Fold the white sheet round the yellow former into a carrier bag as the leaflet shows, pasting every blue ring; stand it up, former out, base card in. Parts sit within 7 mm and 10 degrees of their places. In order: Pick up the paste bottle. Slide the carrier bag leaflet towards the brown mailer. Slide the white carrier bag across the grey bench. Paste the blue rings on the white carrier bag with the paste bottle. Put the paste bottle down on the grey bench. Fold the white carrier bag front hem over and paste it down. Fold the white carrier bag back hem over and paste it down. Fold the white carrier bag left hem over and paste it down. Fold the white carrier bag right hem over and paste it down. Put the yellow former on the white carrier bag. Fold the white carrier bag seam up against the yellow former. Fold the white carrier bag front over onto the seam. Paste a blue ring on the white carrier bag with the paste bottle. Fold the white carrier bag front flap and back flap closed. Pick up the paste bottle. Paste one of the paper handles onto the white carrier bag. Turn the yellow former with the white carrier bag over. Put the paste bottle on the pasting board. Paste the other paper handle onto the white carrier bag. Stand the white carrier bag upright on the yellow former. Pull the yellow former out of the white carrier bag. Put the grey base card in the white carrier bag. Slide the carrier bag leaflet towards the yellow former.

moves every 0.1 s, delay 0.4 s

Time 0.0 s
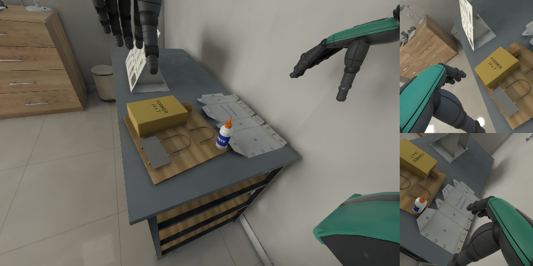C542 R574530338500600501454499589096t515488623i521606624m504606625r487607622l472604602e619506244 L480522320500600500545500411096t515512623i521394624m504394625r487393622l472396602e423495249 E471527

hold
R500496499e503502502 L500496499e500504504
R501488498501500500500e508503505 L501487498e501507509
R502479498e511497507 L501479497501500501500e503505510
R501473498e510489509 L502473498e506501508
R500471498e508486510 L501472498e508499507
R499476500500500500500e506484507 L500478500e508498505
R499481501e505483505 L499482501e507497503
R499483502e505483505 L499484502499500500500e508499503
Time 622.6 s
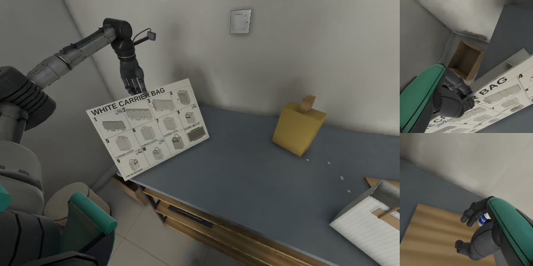C541 R655590273498595531552475582034t515522624i524571625m506571625r490540566l479539560e609535163 L439569395524589462548455425000t515460624i521447625m504447625r487445621l472448610e409530316 E530534

Li499511495
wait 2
L500495500
L502493499500500500500
L512494495500505500500
L522497491500510500500
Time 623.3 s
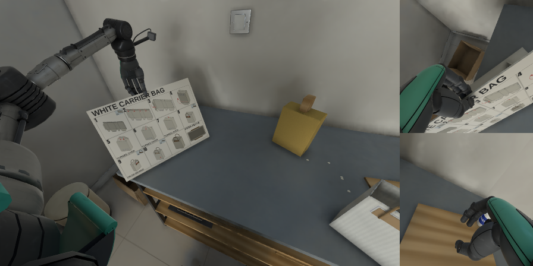C541 R655590273498595531552475582034t515522624i524571625m506571625r490540566l479539560e609535163 L439569395524589462548455425000t516460624i521447625m505447626r487446621l472450609e409530316 E530534

L528499489500512500500
L529499489499513500500e502498500
L529499489499513499500e503497501
L528499489500513499500e504497503
L527499488500512500500
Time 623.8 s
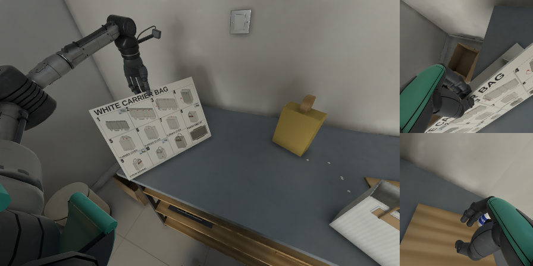C541 R655590273498595531552475582034t515522624i524571625m506571625r490540566l479539560e609535163 L448567392518589459537455419000t516460624i521447625m505448626r487447620l472450609e409530316 E530534

L527499488500512500500
L527499488499513499500
L527499487499513499500
L527499487500513500500
L526499487500513500500
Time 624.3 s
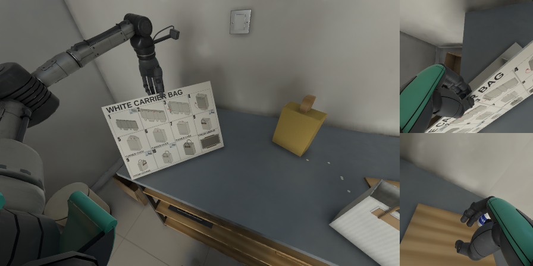C541 R655590273498595531552475582034t515522624i524571625m506571625r490540566l479539560e609535163 L462567385508589456517455413000t516460624i521446625m505448626r487447620l472450609e411529318 E530534

L526499487500512500500
L527499487500512499500
L527499487500513499500e508497504
L527499486499513500500e510494504
L527499486499512500500e513497506
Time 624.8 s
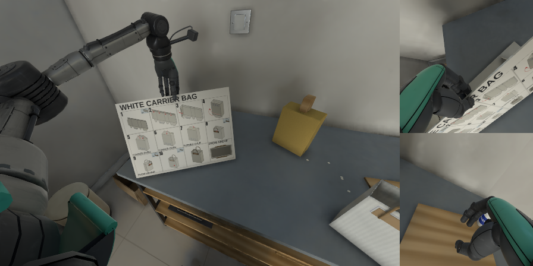C541 R655590273498595531552475582034t515522624i524571625m506571625r490540566l479539560e609535163 L474567379499589455498455411000t516460624i521446625m505448626r487447620l472450609e415529320 E530534

L529498485500512500500e512498505
L530500484500512500500
L531500483500511500500
L532499483500511499500
L532500482500511499500
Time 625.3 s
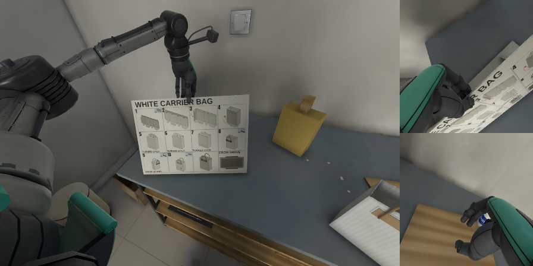C541 R655590273498595531552475582034t515522624i524571625m506571625r490540566l479539560e609534163 L490567371487589456476454414000t516460624i521446625m505448626r487447620l472450609e421527322 E530534

L532499482500510500500
L532499482500509500500e520495505
L533499483500508500500
L533499483500506500500
L532500484t500481492m500507496
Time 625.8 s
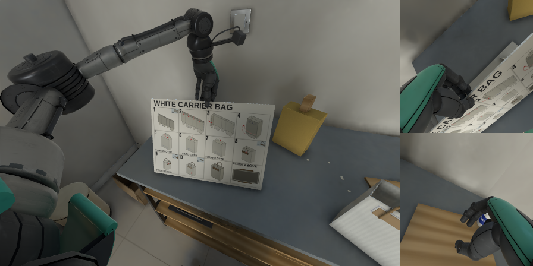C541 R655590273498595531552475582034t515522624i524571625m506571625r490540566l479539560e609535163 L507567361479589460460454421000t516460624i521446625m505448626r487447620l472450609e429527325 E530534

L532499484500501499500
L532499484
L530499485500501500500e525494501
L519499491e516495500
hold
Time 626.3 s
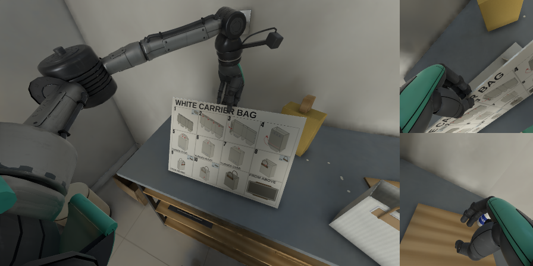C541 R655590273498595531552475582034t515522624i524571625m506571625r490540566l479539560e609535163 L524567353476589461454455424000t516460624i521447625m505448626r487447620l472450609e442526328 E530534

L500499500
hold
L501499499
L510500495
L519500491500499500500
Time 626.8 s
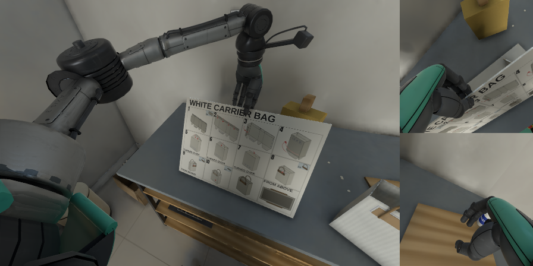C541 R655590273498595531552475582034t515522624i524571625m506571625r490540566l479539560e609535163 L531567350476589461453454424000t515460624i521447625m505447626r487447620l472450609e448524328 E530534

L524500490
L525499489500499500500
L524499489
L522500490
L514502494
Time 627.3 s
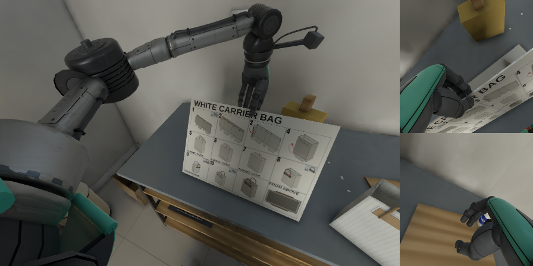C541 R655590273498595531552475582034t515522624i524571625m506571625r490540566l479539560e609535163 L537567347476589461454454424000t515460624i521447625m505447626r487447620l472450609e454524328 E530534

L505505497
hold
L499502500t501486495i499508497m500506497l501500500
L499500500t500495498i500503499m500502499l501500500
Lt500501500i500499500m500499500r500499500l500499500
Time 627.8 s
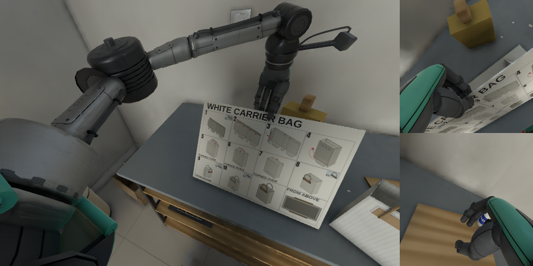C541 R655590273498595531552475582034t515522624i524571625m506571625r490540566l479539560e608535163 L546568343476589461454454424000t515460624i521447625m505447626r487447620l472450609e462525327 E530534

Lt500501500i500499500m500499500r500498500l499498500
Lt500502500i500498500m500498500r500497500l499497500
Lt500502500i500498500m500498500r500497500l499497500
Lt500506500i500495500m500493500r500494500l500494500
Lt500511500i500489500m500488500r500490501l500486500
Lr500491501
Lr500494501l500491500
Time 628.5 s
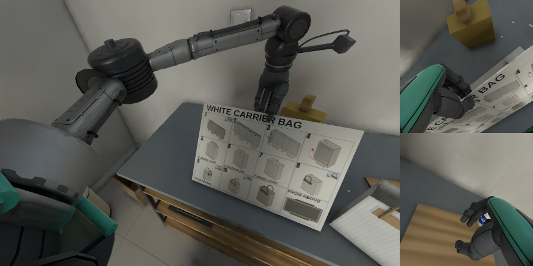C541 R655590273498595531552475582034t515522624i524571625m506571625r490540566l479539560e609535163 L546569343476589461454454424004t515463624i521444625m505445626r487444620l472447609e462525327 E530534

Ll500494500
hold
L500498501
L503489505
L506479509e511489496
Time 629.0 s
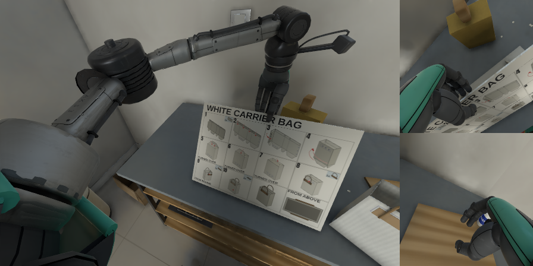C541 R655590273498595531552475582034t515522624i524571625m506571625r490540566l479539560e609535163 L546569343476589461454454424025t515473624i521433625m505433626r487433622l472433609e462525327 E530534

L508474512e515486494
L508473513
L507473513
L506477511
L504485507
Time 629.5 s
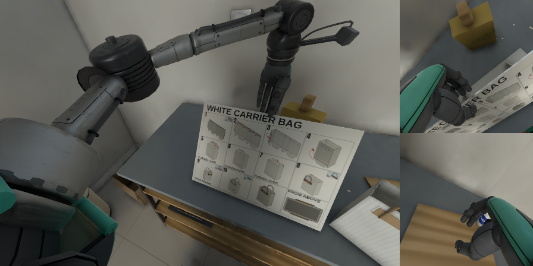C541 R655590273498595531552475582034t515522624i524571625m506571625r490540566l479539560e609535163 L548562346476589461454454424026t515473624i521433625m505433626r487433622l472430609e466521325 E530534

hold
hold
hold
R501495490t500494500i500506500m500506500 L489491490503500499500t500506500i500495500m499495499r500494500l500495500
R502492480t500489500i500512500m500512500 L478484479505500498500t500511500i500489500m499489499r500488500l501491500
